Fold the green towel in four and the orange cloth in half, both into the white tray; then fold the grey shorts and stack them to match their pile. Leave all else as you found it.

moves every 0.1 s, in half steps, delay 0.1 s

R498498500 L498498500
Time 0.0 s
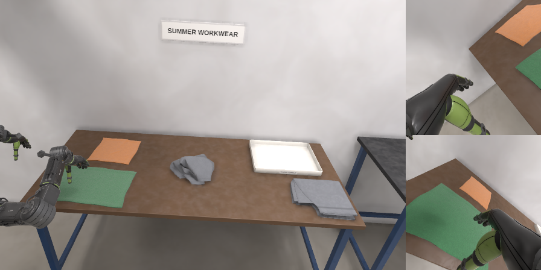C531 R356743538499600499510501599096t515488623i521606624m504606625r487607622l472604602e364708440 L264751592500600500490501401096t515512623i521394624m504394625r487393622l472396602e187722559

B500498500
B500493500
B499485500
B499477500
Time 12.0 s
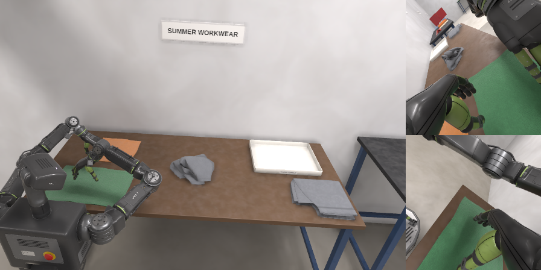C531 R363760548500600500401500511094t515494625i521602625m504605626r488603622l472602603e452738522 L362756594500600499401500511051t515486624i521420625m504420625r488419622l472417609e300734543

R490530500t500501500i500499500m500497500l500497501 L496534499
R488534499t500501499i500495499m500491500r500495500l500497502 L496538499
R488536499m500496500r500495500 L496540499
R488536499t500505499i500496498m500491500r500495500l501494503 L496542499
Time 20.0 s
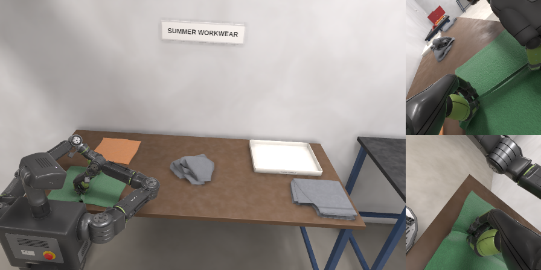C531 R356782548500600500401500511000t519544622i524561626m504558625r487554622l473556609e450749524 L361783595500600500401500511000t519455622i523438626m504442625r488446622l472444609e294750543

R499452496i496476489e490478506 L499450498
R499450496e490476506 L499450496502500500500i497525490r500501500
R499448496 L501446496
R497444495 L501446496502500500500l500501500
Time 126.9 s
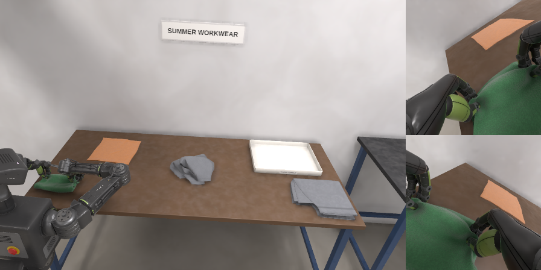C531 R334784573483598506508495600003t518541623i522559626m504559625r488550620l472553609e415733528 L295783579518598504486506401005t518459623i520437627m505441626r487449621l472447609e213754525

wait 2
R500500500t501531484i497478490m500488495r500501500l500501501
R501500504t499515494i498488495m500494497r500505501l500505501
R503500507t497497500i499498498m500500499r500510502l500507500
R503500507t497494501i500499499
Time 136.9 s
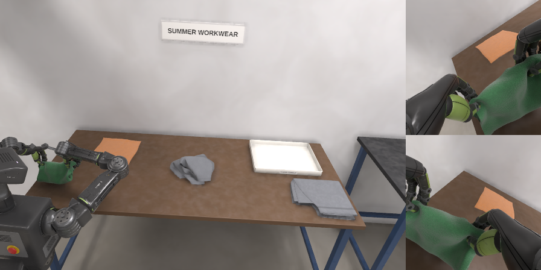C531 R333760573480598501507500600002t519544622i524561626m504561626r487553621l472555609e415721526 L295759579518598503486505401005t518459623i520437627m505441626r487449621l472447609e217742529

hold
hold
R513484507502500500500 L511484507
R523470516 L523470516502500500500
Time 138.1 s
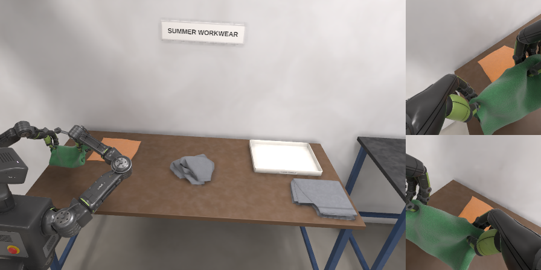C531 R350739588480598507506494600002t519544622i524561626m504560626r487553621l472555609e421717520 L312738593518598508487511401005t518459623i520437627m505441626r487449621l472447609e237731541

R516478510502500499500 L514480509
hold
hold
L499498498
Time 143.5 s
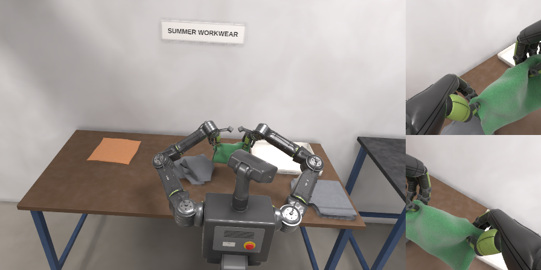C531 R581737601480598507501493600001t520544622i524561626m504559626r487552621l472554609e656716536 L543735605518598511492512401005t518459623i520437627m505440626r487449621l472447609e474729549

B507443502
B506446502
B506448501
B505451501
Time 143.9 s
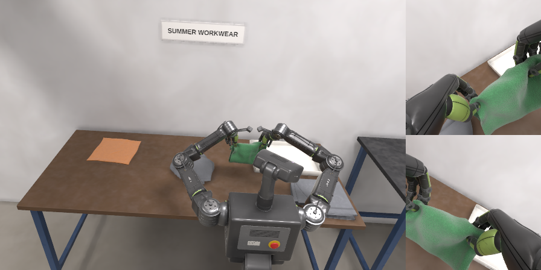C531 R604737603480598507500493600001t520544622i524561626m504559626r487552621l472554609e680716538 L566735606518598511493512401005t518459623i520437627m505440626r487449621l472447609e497729550

B505454502
B505458502
B505461501
B504465501
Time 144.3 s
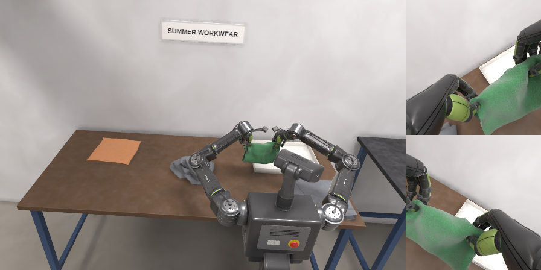C531 R623737605480598507500493600001t520544622i524561626m504559626r487552621l472554609e698716540 L585735608518598511493512401005t518459623i520437627m505440627r487449621l472447609e516729551

B503469501
B503472501
B503476501
B503480501
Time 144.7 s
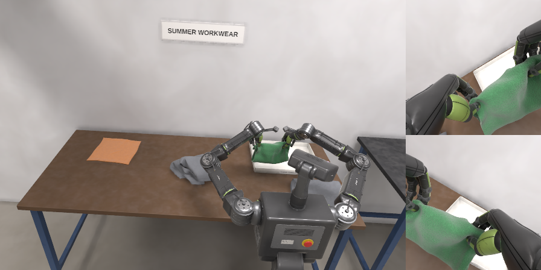C531 R636737606480598507499493600001t520544622i524561626m504559626r487552621l472554609e710716542 L598735609518598511494512401005t518459623i520437627m505440627r487449621l472447609e528729552

B502484500
B501487500
B501491500
hold
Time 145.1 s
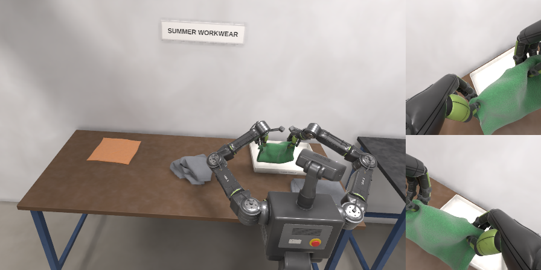C531 R642737607480598507499493600001t520544622i524561626m504559626r487552621l472554609e716716542 L604735609518598511494512401005t518459623i520437627m505440627r487449621l472447609e534729552

hold
hold
hold
hold
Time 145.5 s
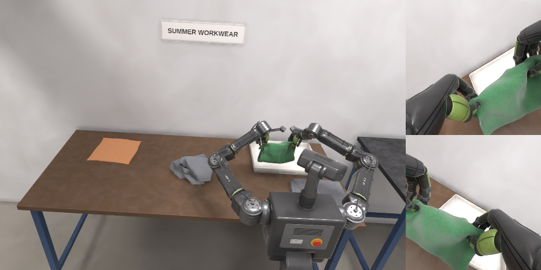C531 R642737607480598507499493600001t520544622i524561626m504559626r487552621l472554609e716716542 L604735610518598511494512401005t518459623i520437627m505440627r487449621l472447609e534729552

hold
hold
hold
hold
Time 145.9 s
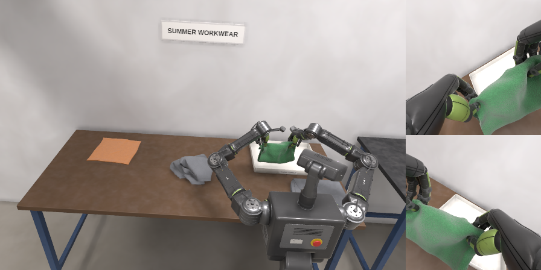C531 R643737607480598507499493600001t520544622i524561626m504559626r487552621l472554609e716716542 L605735610518598511494512401005t518459623i520437627m505440627r487449621l472447609e534729552

R505500503 L505500503
R513504507502500500500 L512504509502500500500
R520508511504500501500 L520508513504500501500
R522510513504500499500 L522508513
R521510515 L522510513504500499500
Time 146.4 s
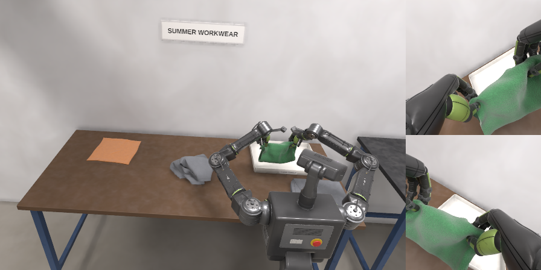C531 R646738609480598508499492600001t520544622i524561626m504559626r487552621l472554609e718718542 L608737612518598512494513401005t518459623i520437627m505440627r487449621l472447609e537730554

R521512515504500501500 L521512515504500499500
R521514515504500501500 L521514517504500499500
R523516516504502499500 L523514518504500499500
R523518518504502499500 L521518517504500499500
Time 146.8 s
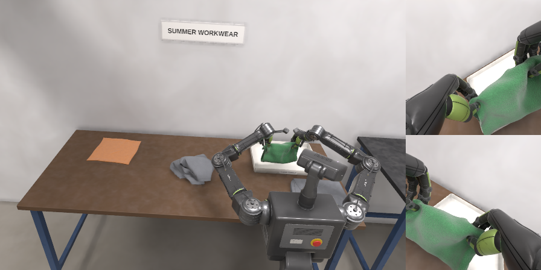C531 R650742613480597510499489599001t520544622i524561626m504559626r487552621l472554609e721721541 L612740616518597515493516402005t518458623i520437627m505440627r487449621l472447609e540732555

R521520517506500499500 L519520517506500499500
R519522517506500499500 L518522519506500499500
R515524516504500499500 L516522518506500499500
R510526517504500499500 L512524517i500529488
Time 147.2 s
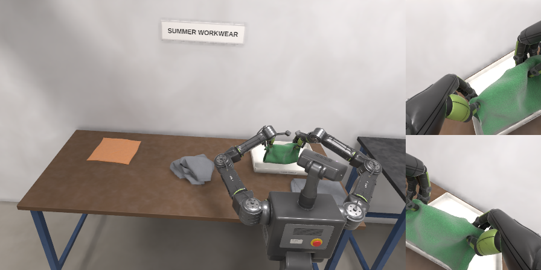C531 R655747617480597514500486599001t520544622i524561626m504559626r487552621l472554609e723725540 L617745620519597518493519402005t518458623i520437627m505440627r487449621l472447609e543735557

R509526516506502499500 L509526516506500499500
R505528513506502499500 L505530515506500499500r500501500
R503532513506500499500 L501534513506500499500
R501536513506500501500e501516502 L499534512506500499500
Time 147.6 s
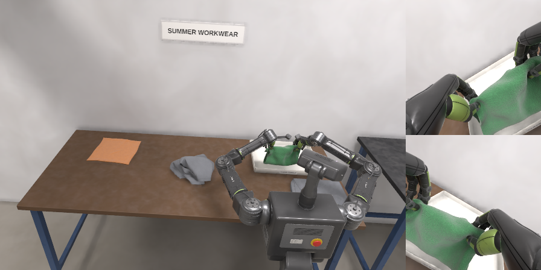C531 R656753621481597518501482598001t520544622i524561626m504559626r487552621l472554609e724729540 L619751624519596521493523403004t518458623i519437627m505440627r487449621l472447609e544739557

R499540512506500501500i495474489e504514499 L500538510506500499500
R498540510506500499500e501522502 L500540510506500499500
R500540510506500499500i495474489e501524502 L498542510506500499500
R499536514506500499500 L497536514
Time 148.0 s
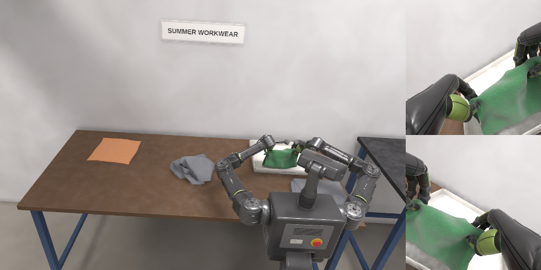C531 R657762624481596521501478598000t520544622i525561626m504558625r487552621l472554609e725733541 L619760627519595526492527404004t518458623i519437627m505440627r487450621l472447609e542745557

R498534516506500499500 L498532516504498499500e502512500
R499530520 L501530521504498499500
R500528525504500501500 L500528525506500499500
R502524527504500499500 L500526527
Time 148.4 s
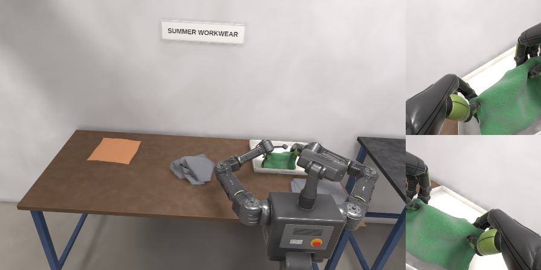C531 R657770629481595525501475597000t519545622i522562626m503558625r487552621l472554609e724737542 L619768632519594528493530405004t518458622i519437627m505440627r487450621l472447609e543748557

R501524529504500499500i497473488 L500522529504500501500
R501516531 L501516531
R501514533 L502514533502500499500
R501512531 L501510533
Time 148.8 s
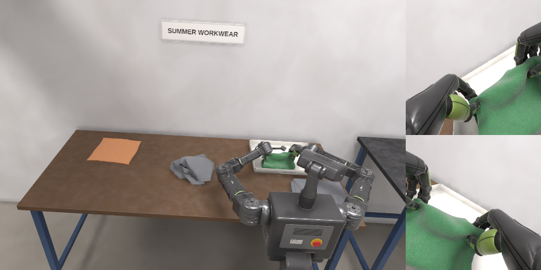C531 R657775636481594527500473596000t519545622i524562626m503558625r487552621l472554609e720740544 L619773638519594530492532406004t518458622i519437627m505440627r487450621l472447609e546750557

R500510527 L500510527
R499510514498500500500 L499510514498498500500
R498512500494500501500 L500512500494498501500
R498514489492500500500 L500514490492500500500
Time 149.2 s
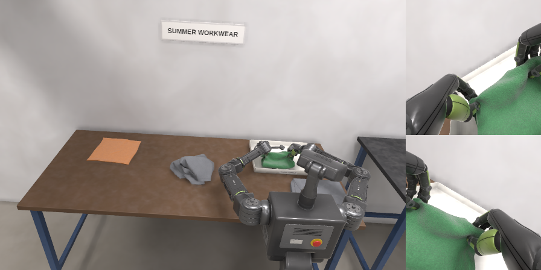C531 R657778640481595525500474597000t519545622i524562626m503558625r487552621l472554609e717741546 L619776643519594529493531405004t518458622i519437627m505440627r487450621l472447609e549751558

R499516485490502500500 L497516485490500500500
R498516481490500500500e502496500 L496516481489500502500
R498514481492500500500 L498514481491500502500
R499506485 L499508487
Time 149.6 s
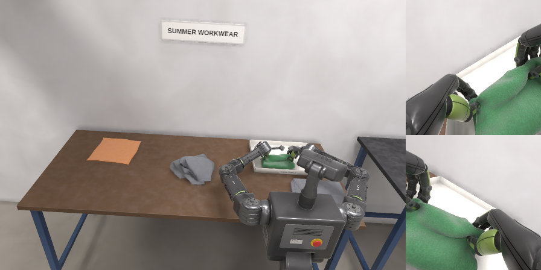C531 R657781637481596518500481598000t519545622i524561626m503558625r487552621l472554609e718741546 L619780640519596522492524403004t518458623i519437627m505440627r487450621l472447609e549751558

hold
L499500498
hold
Rt501532481i496474489
R499502498496500501500t500524488i496478492m501491496r500501500l500501500 L499500498496500499500t501474487i501524491m500512494r500498501l500499500
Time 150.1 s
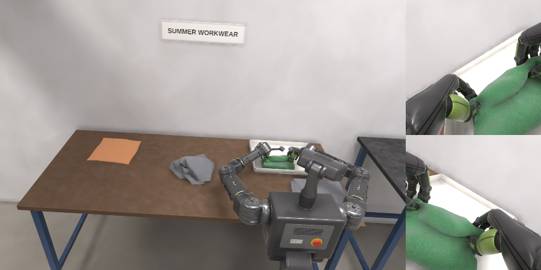C531 R657782636481597517501482598000t519545622i523561626m503558625r487552621l472554609e718741546 L619781639518596521492523403004t518458623i519437627m505440627r487450621l472447609e549752558

R498502500494500501500t497505497i497489496m501497498r500505500l500505500 L500500498494500499500t498492497i502513496m499506497r500494501l500494500
R500500500492500500500t497492502i499496499m501500500r500507500l501506500 L500500500494500501500t497505501i501505498m499501498r500492500l500493500
R500502500492500500500t496488502i500499499m501503500r500508500l501507500 L500502500494500501500t496509501i500502498m500499498r500492500l500491500
R500502500492500500500t496488502l500506500 L500502498492500500500t495509501m500498499r500494500
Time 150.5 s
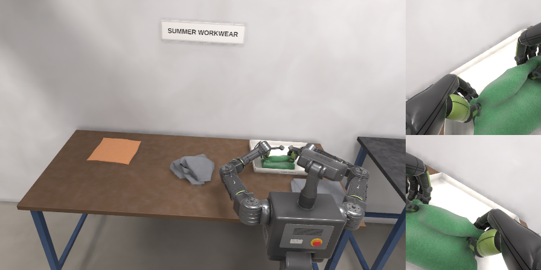C531 R657782636480597512501488599008t517537624i521561626m504559625r487559621l473560609e717740547 L619781639519597516492518402010t518464624i521438626m504440625r487442622l472440609e550751558

R500502500492500500500t496489501i500502499m500505500r500505500l500506500 L498502500492500500500t495509501i500500498m500496499r500494500l500494500
R499502498492500500500t497490501i500502499m500505500 L498502500494500501500t496508501m500497500
R499502498492500500500t498490500i500506499m500507499r500505500l500505500 L498502500494500501500t497509501i500497499m500495500r500496500l500496500
R500502500494500501500t498491500m500504500 Lm500498500l500497500
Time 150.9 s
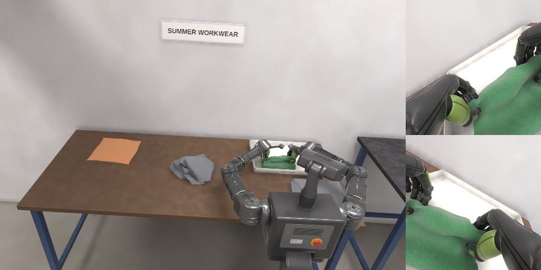C531 R657783636479598507501493600021t514528624i521562624m504565625r487564621l473566609e715740548 L619781639519598511493513401020t514471624i521437624m504435625r487436622l472434609e552750559

Rt499490500i500509501m500504501r500505500l500505500 L500500498498500501500t499508500i499495500m500497500r500496500l500496500
Rt499492500i499507501m500502501 L500502498i499496500
R499502498t500491500i499508501m500504500r500505500l500505500 L500500498498500500500t500508500i500496501m500497501r500496500l500496500
Ri499506500 L498500500498500500500
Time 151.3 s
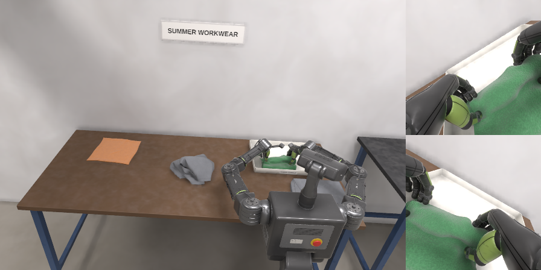C531 R657783636479598505501495600036t514520624i521572625m504570626r487570621l473572610e714740548 L619782639518598509492511401031t513477624i520431625m504432625r487432622l472430609e553750559

Rt501492500i500507500m500505499r500505500l500505500 L498500500t501507500i501497501m500496500r500496500l500496500
R498500500498500500500 L498500500498500500500i500498500
Rt501493500i500506500m500505500r500505500l500505500 Lt501506500i500497500m500496500r500496500l500496500
R498500500i501502500m500503500 L500500498498500500500
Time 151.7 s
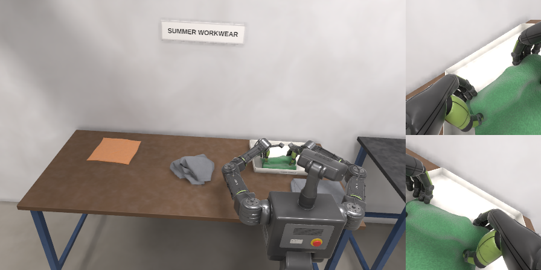C531 R657783636479598504501496600048t515514624i520579625m504575625r487575621l473577610e714740548 L619782639518598508493509401039t515482624i521428625m504428625r487427622l472426609e553750559

Rt500493500m500504500r500505500l500505500 L500502498t501506500i500496500m500496500r500496500l500496500
R498502500 L500500498498500501500
Rt500493500i500502500m500504500r500505500l500505500 L500500500t500506500i500496500m500496500r500496500l500496500
L500500500i500497500
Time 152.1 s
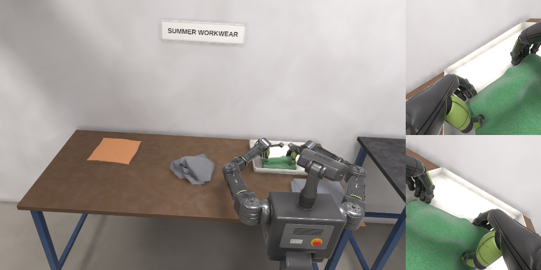C531 R657783637479598504501496600055t515510624i521580625m504580625r487580621l472583610e714740548 L619782639518598506492507401047t515486624i521424625m504424625r487423622l472421609e554749559

R498500500t500493500i500505500m500505500r500505500l500504500 L498502500498500500500t500506500i500496500m500496500r500496500l500496500
R498500501
R500502502500500500500t499493500i500505500m500505500r500505500l501501500 Lt500506500i500496500m500496500r500496500l500496500
Rl500502500 L500500500500500500500
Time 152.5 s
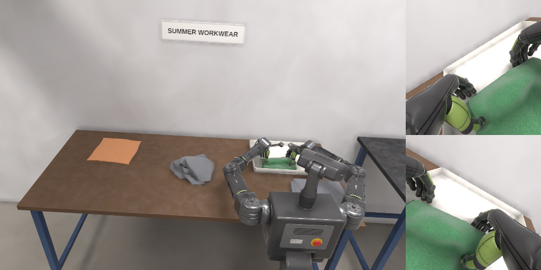C531 R657783637479598504501496600066t515505624i521585625m504585625r487585621l472587610e713740549 L619783640518598505492506400055t515490624i521420625m504420625r487419622l472417609e555749559

Rl500503499 L500500500498500500500
hold
Rt499499500 Lt500501500
hold
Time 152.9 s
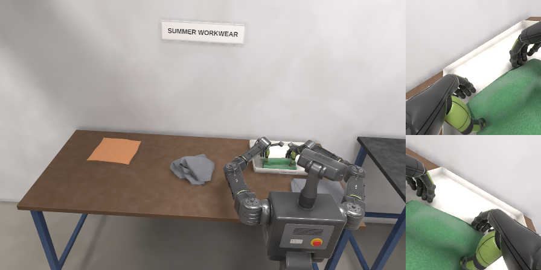C531 R657783637479598504501497600069t515503624i521587625m504587625r487588621l473586610e713740549 L619783640518598503492505400059t515492624i521418625m504418625r487417622l472415609e555749559

Rt499500501 Lt499500501
R498498500t499501501 L499498498t499499501
R500484500 L499484498
R502470499t500499500i500499500r500499500l499502499 L496468499m500499500
R505454497500500498500t500506500i500495500m500498500r500494500l499497499 L494454499501500502500
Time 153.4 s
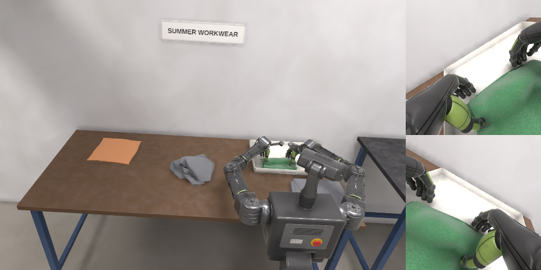C531 R658781637479598504501497600068t515503625i521587625m504587625r487587621l473586610e713739549 L619780640518598503492505400058t515491625i521418625m504418625r487417622l472415609e555748559

R508444494501500496500t500502499i500499500m500499500r500499500l499503499 L491446496t500499500i500499500r500499500l501499500e503466505
R513440489502500492500t500503499 L485442492501500504500e496464501
R518442484500500490500t500504500i500495500m500497500r500494500l500496499e506464493 L478446487500500508500i500498500m500499500r501498500l500499500
R524448477498500489500t500502500i500499500m500499500r501500500l500499500 L475450482500500508500
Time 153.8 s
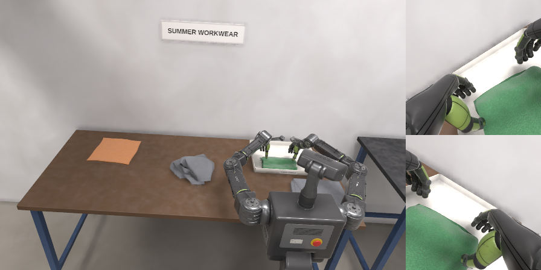C531 R661770635484599504501496600062t515508624i521584625m504585625r487584621l472586609e714733548 L616769639514599504492505400058t515490625i521417625m504417625r487416622l473414609e554741560

R529452474500500490500t500502500 L472454479503500507500t500501500m500499500r500499500l500499500
R529464472500500490500r500503500 L472466479501500506500
R524470477500500492500 L475472482501500506500
R514484485 L486484489
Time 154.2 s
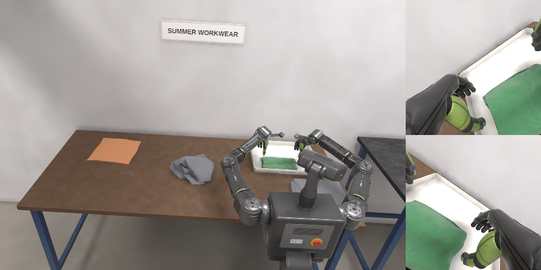C531 R667762630491600504501496600060t515510624i521584625m504584625r487585621l472587609e718728544 L611761635509599505492505400060t515491625i521416625m504416625r487416622l473413609e550737559

hold
R499498498
R498498500 L500498498
hold
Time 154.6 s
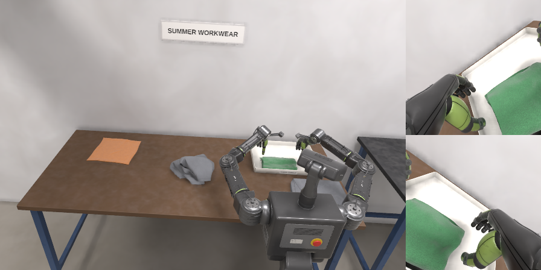C531 R668761630491600504501497600060t515510624i521584625m504585625r487585621l472587609e719728544 L610761635509599505492505400060t515491625i521416625m504416625r487416622l473413609e549737558

hold
R497496497 L499496498
L497496497
hold
hold
